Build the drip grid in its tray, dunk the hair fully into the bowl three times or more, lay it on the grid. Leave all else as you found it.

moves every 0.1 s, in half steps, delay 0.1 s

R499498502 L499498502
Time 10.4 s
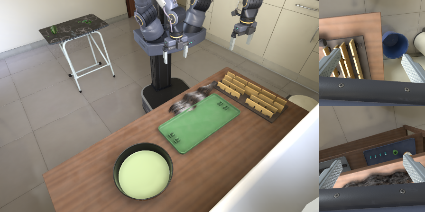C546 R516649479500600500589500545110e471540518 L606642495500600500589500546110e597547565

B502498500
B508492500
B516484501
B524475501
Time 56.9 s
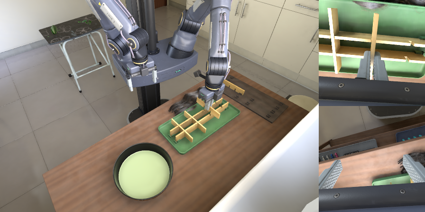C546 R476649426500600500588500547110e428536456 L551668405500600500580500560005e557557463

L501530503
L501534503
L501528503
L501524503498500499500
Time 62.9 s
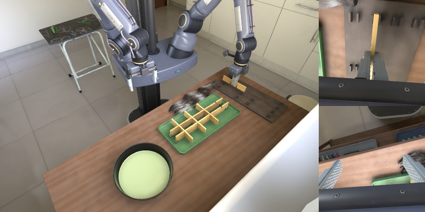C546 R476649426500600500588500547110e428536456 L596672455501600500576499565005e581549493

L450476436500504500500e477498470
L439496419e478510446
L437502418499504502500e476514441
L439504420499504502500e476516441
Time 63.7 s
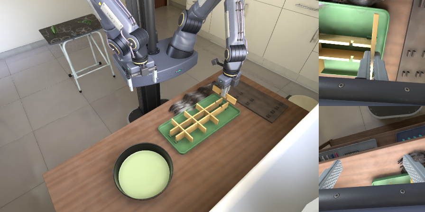C546 R476649426500600500588500547110e428536456 L573668424500600500579499561005e570550478

L471500463
L487498484
L495498496
hold
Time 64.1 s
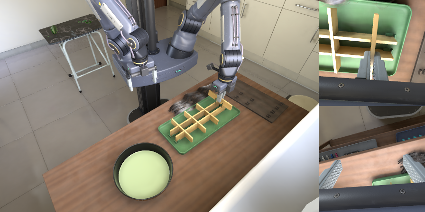C546 R476649426500600500588500547110e428536456 L567668417500600500580500561005e566553472

hold
L501498503500502500500
hold
L501506503
L502518501
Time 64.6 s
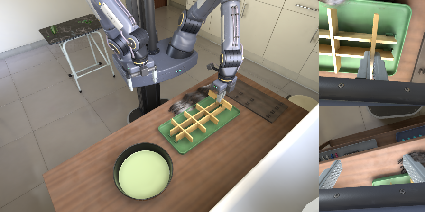C546 R476649426500600500588500547110e428536456 L567668417500600500580500560005e566553472

L502528501
L499532502
L499530502
L499526502
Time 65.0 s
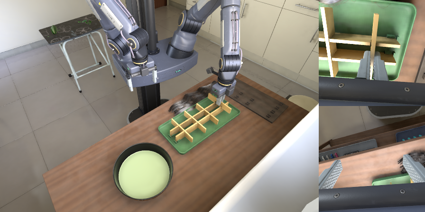C546 R476649426500600500588500547110e428536456 L567674417500600500580500560005e567556469

L499524502
L499524502
L501518503
hold
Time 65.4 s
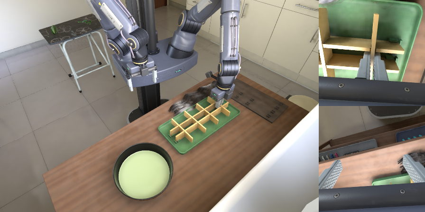C546 R476649426500600500588500547110e428536456 L567680417500600500580500560005e567559466

hold
L501504503500502500521
hold
L499504502500500500500
hold
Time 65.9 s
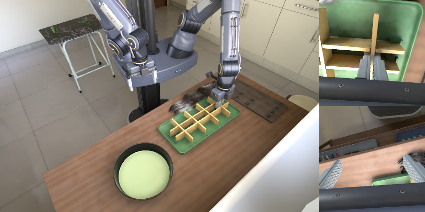C546 R476649426500600500588500547110e428536456 L568680417500600500581500559005e567559466

L499500502
hold
hold
hold
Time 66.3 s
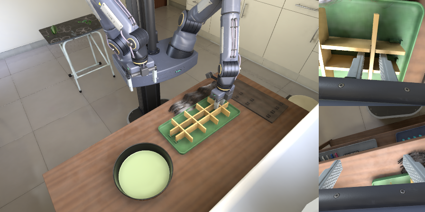C546 R476649426500600500588500547110e428536456 L568680417500600500580500560026e567560465

R509500505500504500460
R524504511500510500460
R550510521500520500460
R578516532500532500500
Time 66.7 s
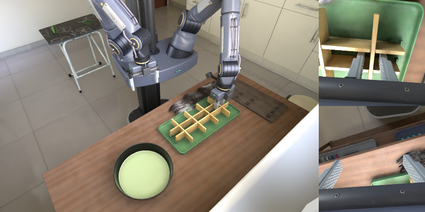C546 R479650427500600500590500543103e429536455 L567680417500600500580500560026e567559465

R598520540500540500460 L501490503
R601522543500542500500 L501474503
R603522544499544497500 L509452505
R601520543499544497500 L526432510
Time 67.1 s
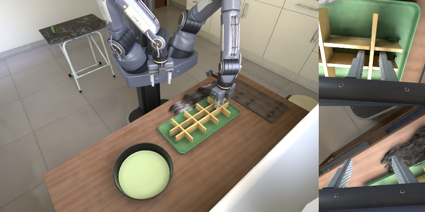C546 R499654435499600500599501515069e447536446 L568677417500600500580500559026e567558467

R603520544501544498500 L552430520
R604522542501544498500 L578448530
R604522542500544500500 L593462536
R602522542500542500500 L597468538
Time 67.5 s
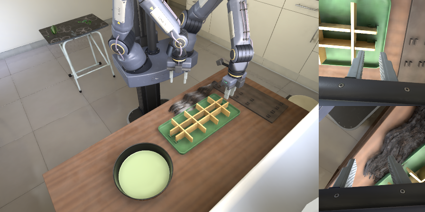C546 R521659444500600500599500483056e469539446 L581664422500600500580500560026e571552477

R600520541499542497500 L596468535
R602522542499544497500 L598468536
R602522542501544498500 L598468536
R600520541501542498500 L593468536
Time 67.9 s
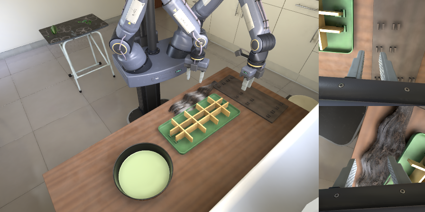C546 R545664453499600500587500450056e494547455 L604657430500600500580500559026e580551488

R601520543501544498500 L595466537
R599520543498544499500 L593468536
R585518535498536499500 L580472531
R561512526501526498500 L556478522
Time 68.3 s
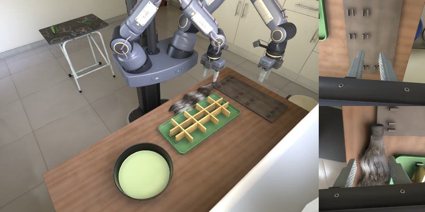C546 R564668461499600500570500428056e506554463 L622652437500600500580500560026e585551492

R535506514501516498500 L532486512
R513502505 L511494504
hold
hold
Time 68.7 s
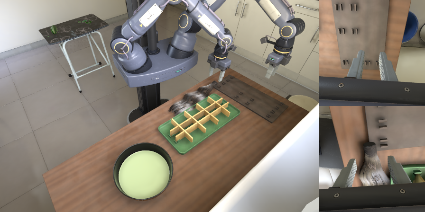C546 R571670463499600500562500422056e512559467 L628650439500600500580500560026e587552494

hold
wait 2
R496498500 L496496500
hold
hold
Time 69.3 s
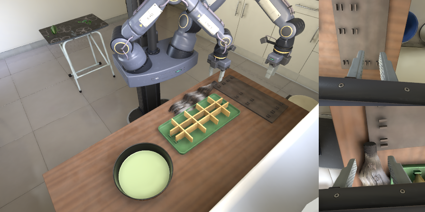C546 R571670463500600500563500422056e512559467 L628649439500600500580500560026e587552494

hold
R490512494
R479528488e503506482
R473548485
R473560485501500498500
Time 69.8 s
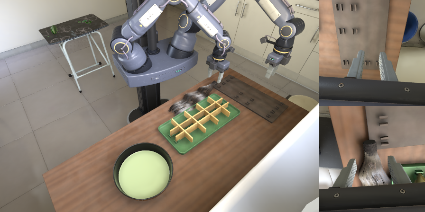C546 R569673462500600500563500422056e512560465 L628649439500600500580500560026e587552494

R480560490
R489546496500498500460
R496524500500498500460
R498508499500500500460
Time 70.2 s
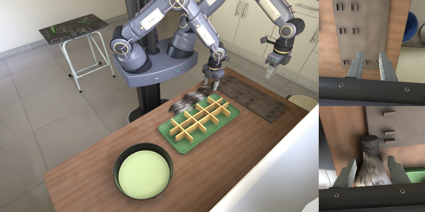C546 R565684460500600500563500422056e516565463 L628649439500600500580500560026e587552494

R498500499500500500460
R497498501498500499462
hold
R499498502
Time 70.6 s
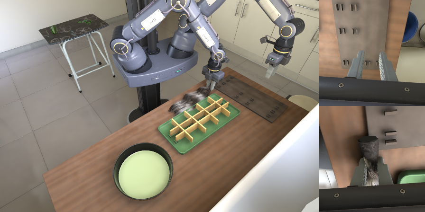C546 R565686460500600500563500423017e517565463 L628649439500600500580500560026e587552494

hold
hold
hold
hold
R491480496
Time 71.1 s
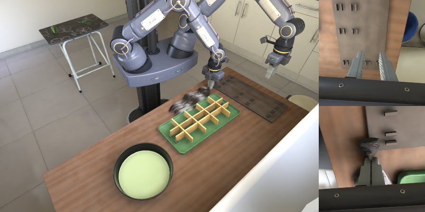C546 R565686460500600499563500423001e517565464 L628649439500600500580500560026e587552494

R480460490
R468432483
R457410479
R454396476
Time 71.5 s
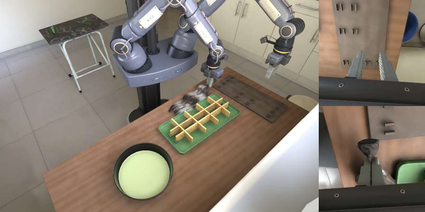C546 R562678458500600500563500423001e511559463 L628649439500600500580500560026e587552494

R452394475
R453396473502502501500
R453396473e416452485
R454396474e417458487
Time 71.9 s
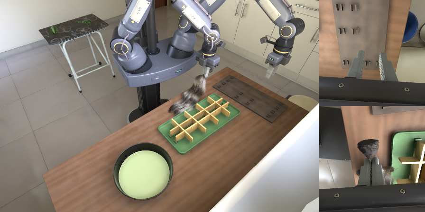C546 R551653452501600500563500422001e489543460 L628649439500600500580500560026e587552494

R456400474e422466491
R465420480499502502500e441476497
R475446486e462488498
R488470493e481494499
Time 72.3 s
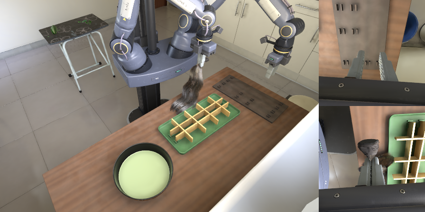C546 R544637447500600501562500422001e477538459 L627649439500600500580500560026e587552494

hold
hold
hold
hold
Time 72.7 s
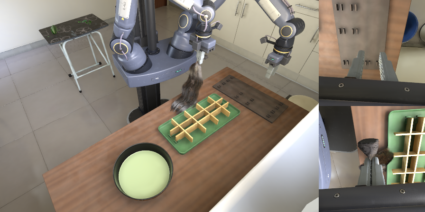C546 R543633446500600500562500422001e475537459 L628649439500600500580500560026e587552494

hold
hold
R499498504
hold
R497498501
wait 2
R494490498
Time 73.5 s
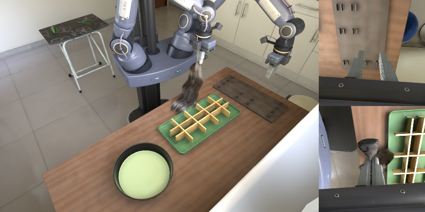C546 R543633446500600500562500422001e475537459 L628649439500600500580500560026e587552494

R491480495
R487466489498500499500
R482454485499500497500
R479446481498500495500
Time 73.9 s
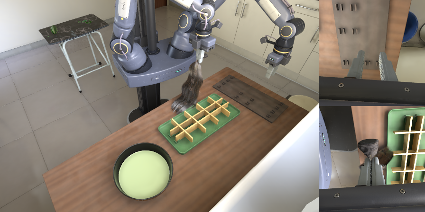C546 R542630445500600500562500422001e473536459 L628649439500600500580500560026e587552494

R478440479496500494500
R473424475495500492500
R468414471495502492500
R465404463492502488500
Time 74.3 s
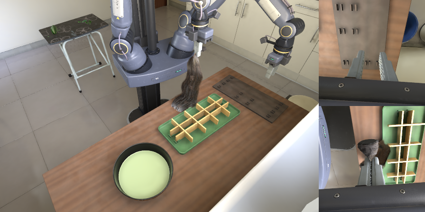C546 R537618440505600498562495422001e462534459 L628649439500600500580500560026e587552494

R463402458491502486500
R459410450489500485500
R457424440487502489500
R457438434488502491500
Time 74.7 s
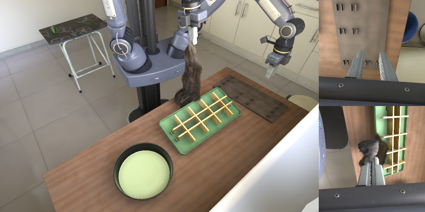C546 R529597430516598490560483422001e444533459 L627649439500600500580500560026e587552494

R456450430488502491500
R454458420488502493500
R452466413489502496500
R451480406489502500500
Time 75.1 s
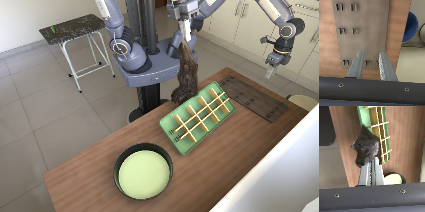C546 R521588416521596483558474423001e438534458 L627649439500600500580500560026e587552494

R450492401490502503500
R450498397492502503500
R454500398493502506500
R452500398492502505500
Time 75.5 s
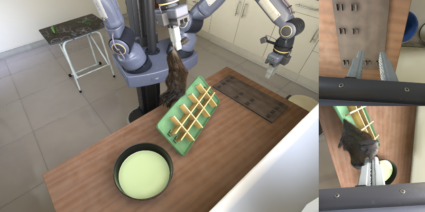C546 R511586396520595478557470423001e437534456 L627649439500600500580500560026e587552494

R452500398492502505500
R451500400492502505500
R453500400492502505500
R452500398492502505500
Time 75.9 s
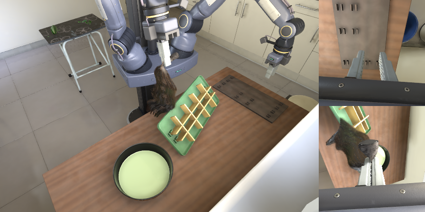C546 R502587374516595473557469424001e444535451 L627649439500600500580500560026e587552494

R452500398492502505500
R452498402490502505500
R456498408490500505500
R462498421492500503500
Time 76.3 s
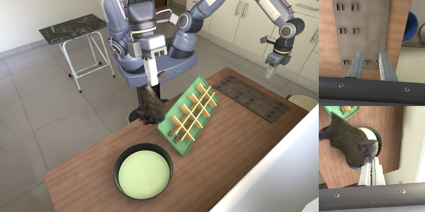C546 R492588352512594468558467425001e451538442 L627649438500600500580500560026e587552494

R470498435494502504500
R472496446
R475498454495500502500
R480498464495500502500
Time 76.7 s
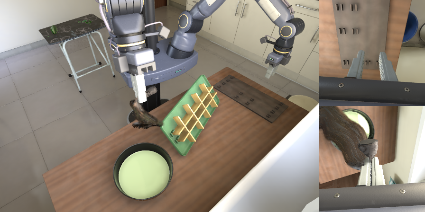C546 R485588338509593465558467426001e455543432 L627649438500600500580500560026e587552494

R488496476
R494496489
hold
hold
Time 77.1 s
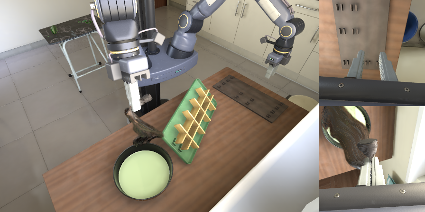C546 R483588332509593464558466426001e456546428 L627649438500600500580500560026e587552494

R497494503
hold
hold
hold
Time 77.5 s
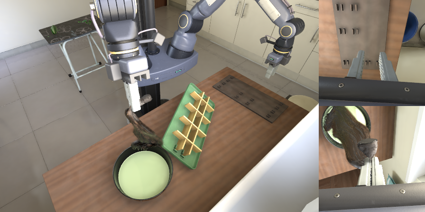C546 R482588332509593464558466426001e456545428 L627649438500600500580500560026e587552494

hold
hold
hold
hold
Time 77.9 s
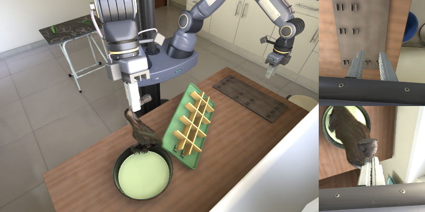C546 R482588332509593464558466426001e456545428 L627649438500600500580500560026e587552494

hold
hold
hold
hold
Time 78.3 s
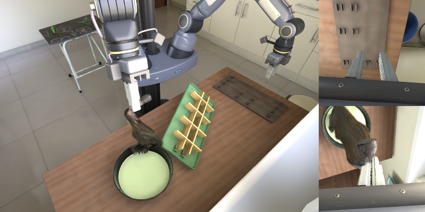C546 R482588332509593464558466426001e456545428 L627649438500600500580500560026e587552494

hold
hold
hold
hold
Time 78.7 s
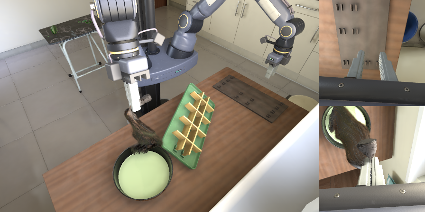C546 R482588332509593464558466426001e456545428 L627649438500600500580500560026e587552494

hold
hold
hold
hold
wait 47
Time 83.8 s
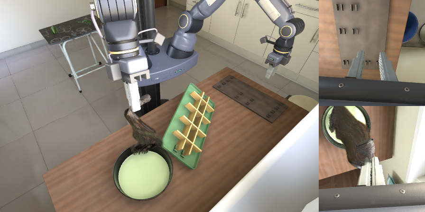C546 R482588332509593464558466426001e456545428 L627649438500600500580500560026e587552494

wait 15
L483496494499504502504
L465490484497510503500
L438482472495518507500
L416476461494524510500
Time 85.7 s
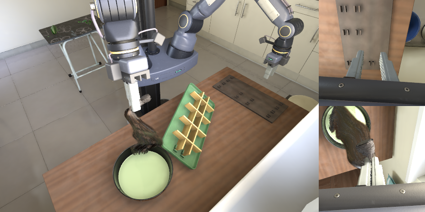C546 R482588332509593464558466426001e456545428 L624649437499600499582501557030e586552494

L404472454494528510500
L400472453494528510500
L402472454495528513500
L400474455496528516500
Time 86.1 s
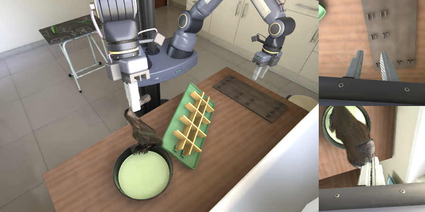C546 R482588332509593464558466426001e456545428 L606643428491600496591510540030e582549494

L401478455496528516500
L400482455496528516500
L398486454495530518500
L395492455497530520500
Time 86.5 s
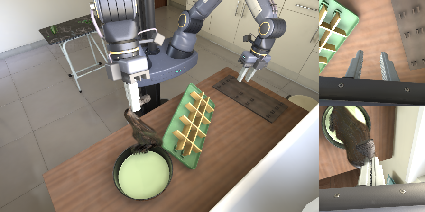C546 R482588332509593464558466426001e456545428 L585639418480598496596521520030e580549490

L399498457498528521500
L399502457498528521500
L399506457500528523500
L400510459501528524500
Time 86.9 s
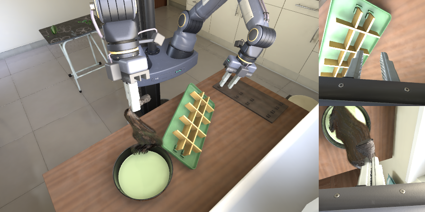C546 R482588332509593464558466426001e456545428 L563638408465594501594535499030e579554480

L398514458503530525500
L400514459503528525500
L402514460505528526500
L407512464506526524500
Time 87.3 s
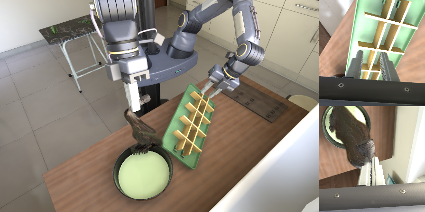C546 R482588332509593464558466426001e456545428 L541641399450586512584551481030e576565466

L425510471506520517500
L453506484505512510500
L477502493500506506500
L494500500499502502500
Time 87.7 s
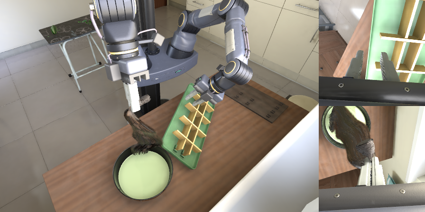C546 R482588331509593464558466426001e456545428 L526643392443578524573562472030e570577453

hold
L501500503500500500500
L501498503
hold
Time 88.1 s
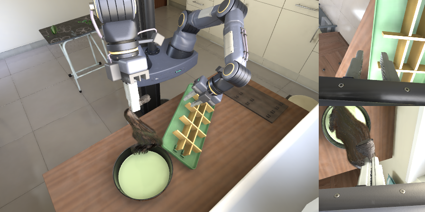C546 R482588332509593464558466426001e456545428 L525644392442578525572563471030e569578453

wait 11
L489510502
L478524502497500501500
L466536504
L464538505
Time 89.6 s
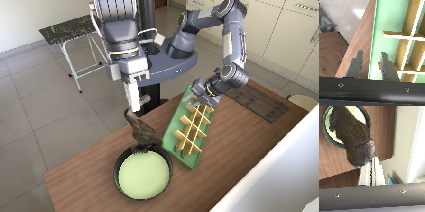C546 R482588332509593464558466426001e456545428 L523646392442578524572563471030e569578452

L467538509
L473534509
L479528511
L481522510
